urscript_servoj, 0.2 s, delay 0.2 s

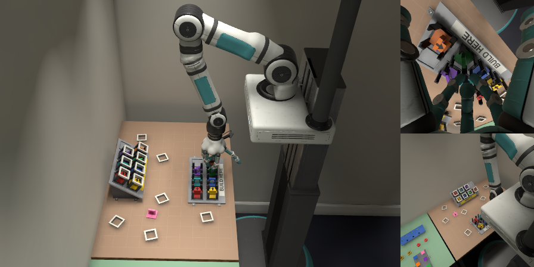R joints 3 60 142 -9 -25 -73, 283 3 930, 4 7 -100, 21 97 7, 86, tips 0 -119 127, 111 -36 129, 9 10 149, 12 -17 93, -13 -3 149. Torso joints 961. Base. Camera 361 1299 2219, -1 -76 -65, -100 0 3
servoj([0.0603, 1.0461, 2.4771, -0.1624, -0.4282, -1.2673])
rq_move(117)
set_thumb([0.000, -0.119, 0.127])
set_index([0.111, -0.036, 0.129])
set_middle([0.009, 0.010, 0.149])
set_ring([0.012, -0.017, 0.093])
set_little([-0.013, -0.003, 0.149])
set_torso([0.961])
set_base([0.000, 0.000, 0.0000])

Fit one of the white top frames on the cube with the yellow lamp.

servoj([-0.3283, 0.9649, 2.4725, -0.0849, -0.3363, -0.7812])
rq_move(112)
set_middle([0.011, 0.014, 0.148])
set_little([-0.017, -0.006, 0.148])
